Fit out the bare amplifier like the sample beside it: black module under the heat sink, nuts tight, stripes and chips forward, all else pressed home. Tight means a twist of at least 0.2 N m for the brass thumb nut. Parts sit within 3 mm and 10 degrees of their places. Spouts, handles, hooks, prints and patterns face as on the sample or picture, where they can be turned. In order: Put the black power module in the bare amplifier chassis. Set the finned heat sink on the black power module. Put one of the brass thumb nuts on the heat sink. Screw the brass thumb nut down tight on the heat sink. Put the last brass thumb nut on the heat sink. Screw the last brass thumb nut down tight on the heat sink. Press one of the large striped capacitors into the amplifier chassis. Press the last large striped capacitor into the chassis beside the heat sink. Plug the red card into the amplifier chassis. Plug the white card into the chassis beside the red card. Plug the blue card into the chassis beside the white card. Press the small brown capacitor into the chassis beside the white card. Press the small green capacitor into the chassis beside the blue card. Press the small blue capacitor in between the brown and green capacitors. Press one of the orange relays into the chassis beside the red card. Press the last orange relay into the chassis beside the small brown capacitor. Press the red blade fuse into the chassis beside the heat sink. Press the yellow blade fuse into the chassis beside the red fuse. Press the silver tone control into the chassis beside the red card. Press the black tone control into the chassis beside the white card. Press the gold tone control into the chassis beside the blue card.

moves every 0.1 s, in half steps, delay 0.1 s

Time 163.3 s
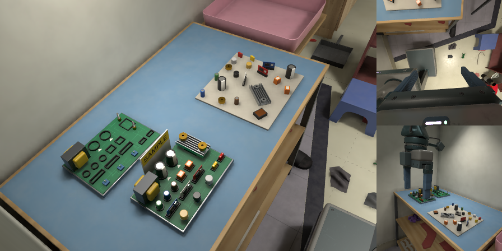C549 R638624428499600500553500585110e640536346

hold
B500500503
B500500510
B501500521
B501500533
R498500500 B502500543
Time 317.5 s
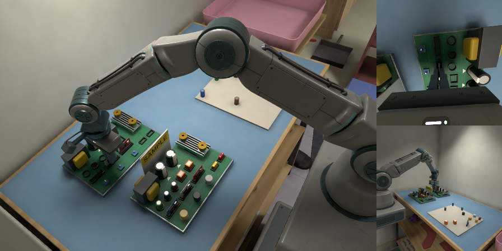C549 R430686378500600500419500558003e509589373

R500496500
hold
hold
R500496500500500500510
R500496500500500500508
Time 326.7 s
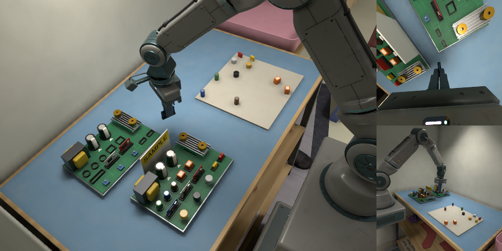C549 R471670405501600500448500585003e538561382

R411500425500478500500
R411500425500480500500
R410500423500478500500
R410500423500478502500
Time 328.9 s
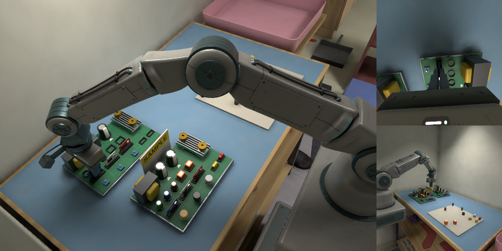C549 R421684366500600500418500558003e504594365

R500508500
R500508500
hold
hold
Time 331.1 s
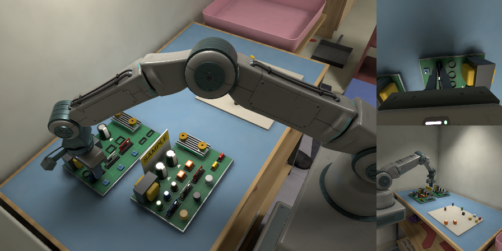C549 R422686366500600500418500558011e503594366

R500480500
R504460501
R509442506500502500500e518468509
R526428518500506500500
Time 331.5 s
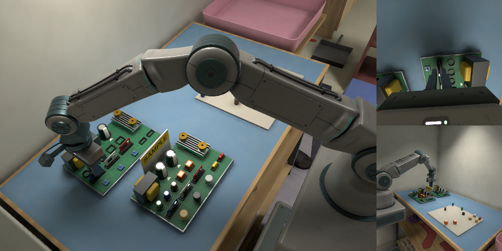C549 R422680366500600500419500558011e504593365

R549426533500512500500
R568432546500518500500
R580442556500522500500
R587458561500524498516
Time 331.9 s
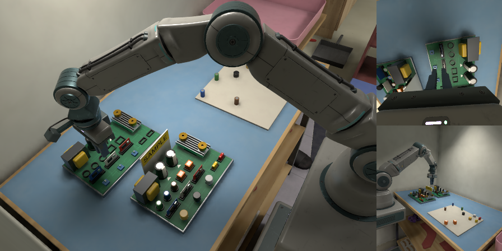C549 R432666373499600500425499566011e513579369

R591468562500524498500
R591478562500524498500
R591486562500524500500
R593494564500524500500
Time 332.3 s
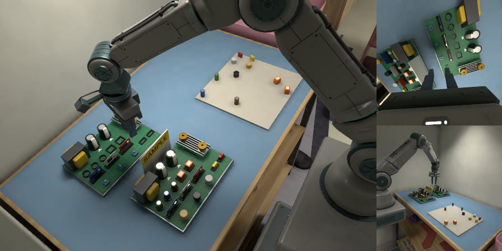C549 R451660385500600500437500578027e528565374

R593498564500524498500
R593500564500526498500
R591500564500526500500
R594500566500524500500
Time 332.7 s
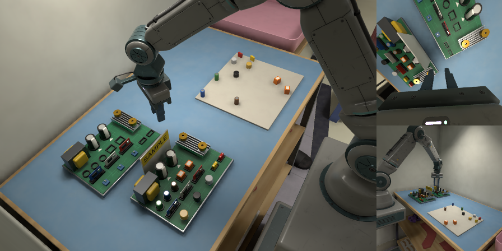C549 R470660398500600500452500588027e540556376

R594502566500524498500
R593508564500524498500
R593510564500526500500
R593514564500526500500
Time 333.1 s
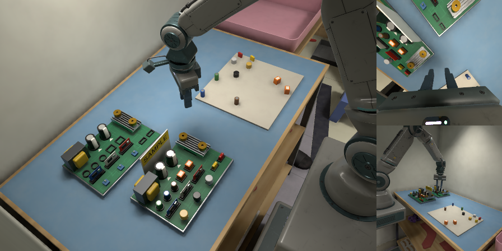C549 R489661410500600500467500595027e551551377

R593518564500524500500
R591524562500524498500
R589530563500524500500
R586538559500524500500
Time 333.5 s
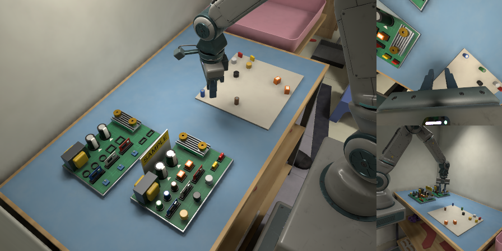C549 R508665423500600500485500599027e559549380

R584548557502522500500
R572554549502518498500
R554558539500514500500
R535554524500510500500
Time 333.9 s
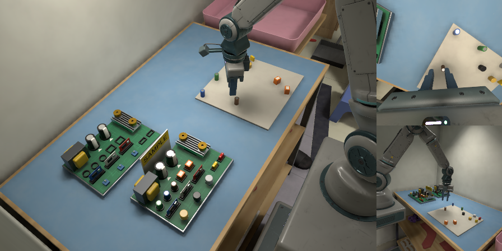C549 R524674433500600500499500600027e563551386

R516544511
R505528503
R500516500
R500506500
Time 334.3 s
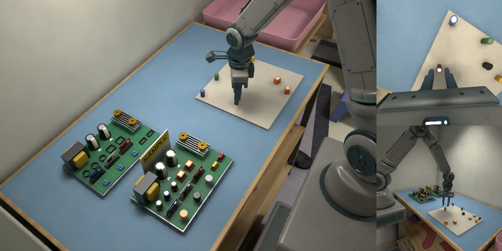C549 R528682435500600500502500600027e562555392

hold
hold
R500500500
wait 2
R500510500
R500518500
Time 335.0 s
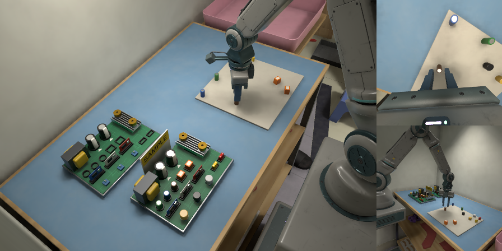C549 R528683435500600500502500600027e561555392

R500524500
R500522500
R500518500
R500512500
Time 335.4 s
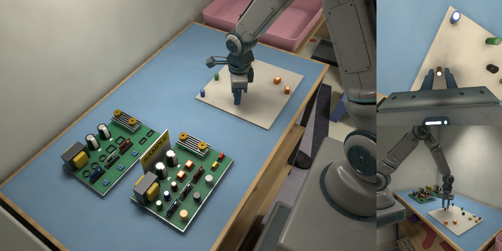C549 R528688435500600500502500600027e560557395

hold
hold
R500500500500500500473
hold
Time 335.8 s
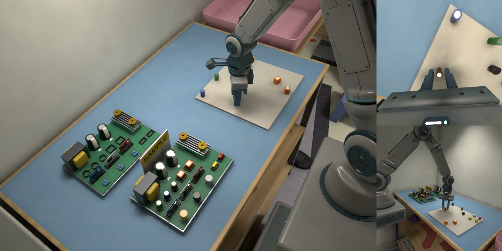C549 R528689436500600500502500600027e559558395

hold
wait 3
R498486498
R495470497
R482452489500502500500
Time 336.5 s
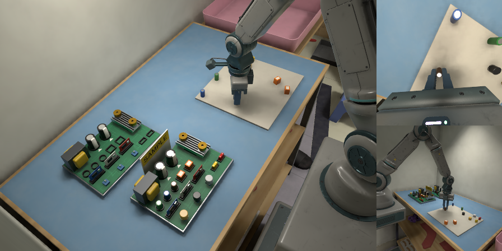C549 R528688435500600500502500600014e559558395

R464442480500504500500
R437440467500506500500
R418448456500508500500
R405460449500508500500
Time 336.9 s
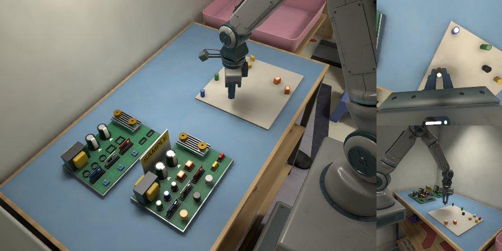C549 R520677432500600501505499600014e559553388

R398470446500508500500
R398480444500510500500
R396490444498510500500
R396496444498510500500
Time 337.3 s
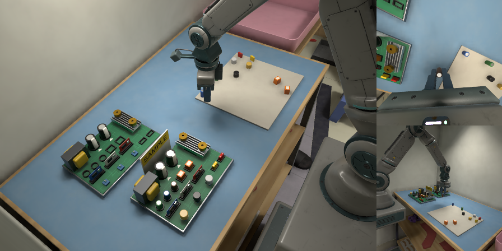C549 R500670422500600501511499599014e551553381

R396498444500508500500
R396500444500508500500
R396500444500510502500
R396502444500510502500
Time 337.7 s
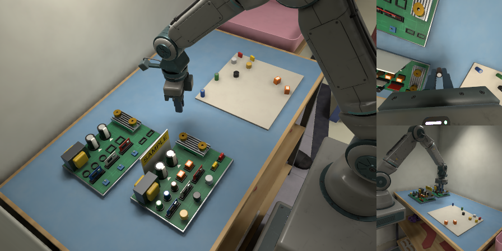C549 R479670411501600500517500599014e540558377

R396500442500510502500
R396500442500508500500
R396500444500510500500
R396502446500510500500
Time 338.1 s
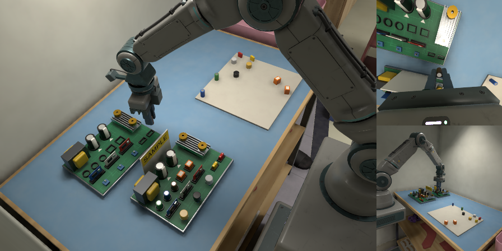C549 R457670400500600500524500597014e527565373

R396506446500510502500
R398516446500508502500
R403526447500508502500
R418536456500508500500
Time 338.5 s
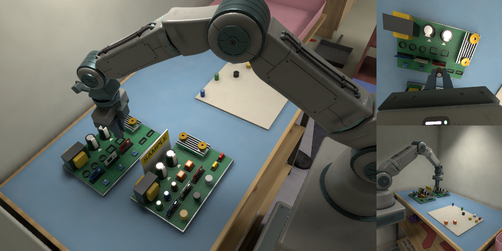C549 R436671389500600500530500595014e514578368

R439542469
R466542482498504502500
R484536491
R495522497
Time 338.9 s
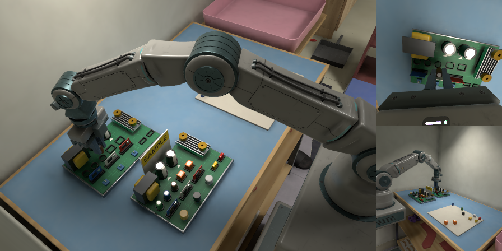C549 R423679382501600500534500594014e504593364

R498510500
R500502500
hold
R502502500
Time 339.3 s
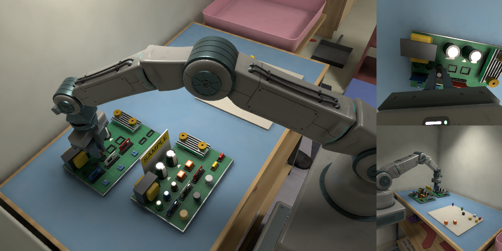C549 R422682382500600500535500594014e503594365

hold
R500500502
hold
hold
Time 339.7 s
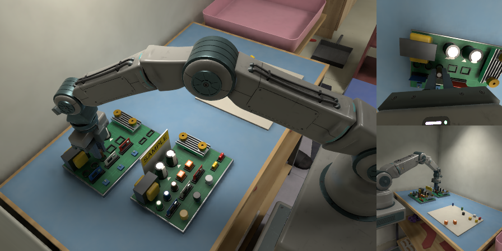C549 R422682382500600500535500594014e503594365

R500506500
R502512502
R500514502
R500512500
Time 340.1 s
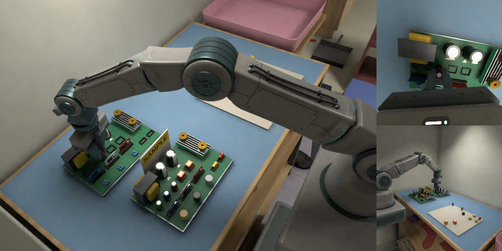C549 R422684382500600500535500594014e503595365

R500510500
R500508500
R500504500
hold
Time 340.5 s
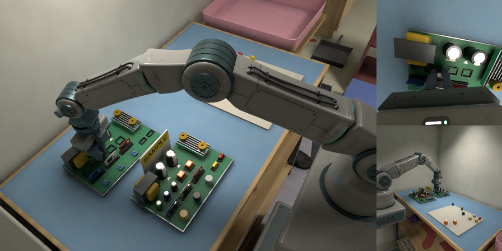C549 R422686382500600500535500594014e503596365

hold
R500510500
R500520500
R500528500
R500534500
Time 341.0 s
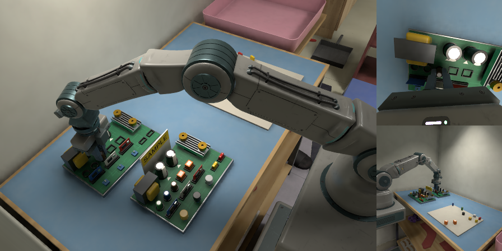C549 R422686382499600500535500594014e502596365

R500536500
hold
hold
R500520500
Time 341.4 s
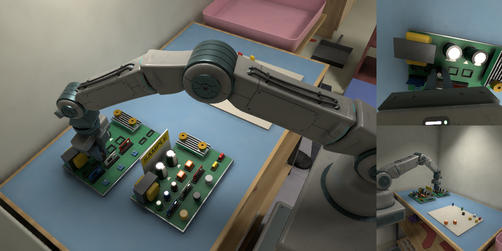C549 R422686382499600500535500594014e502597365

R500506500
R500500500
R500496500
hold
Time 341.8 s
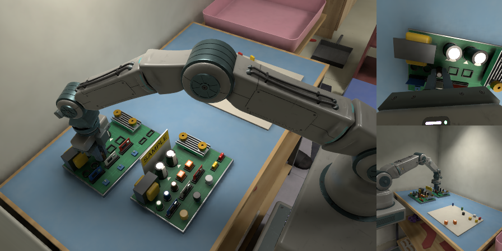C549 R422686382500600500535500594014e503596365

hold
R500496500500500500510
R500496500500500500508
hold
hold
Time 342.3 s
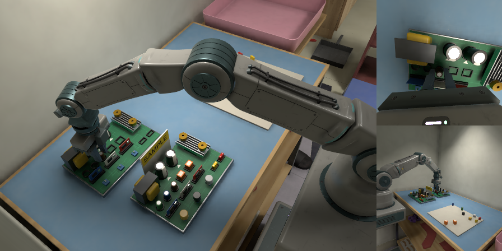C549 R422686382499600500535500594022e503596365

R500492502
R502478502
R512464512
R527454525
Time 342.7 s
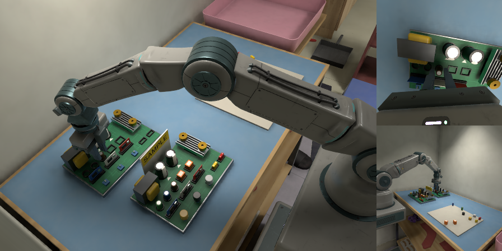C549 R422683382500600500535500594022e503595365

R545452546500502500500
R565462565500504500500
R580478579500506498500
R585490586500506498500
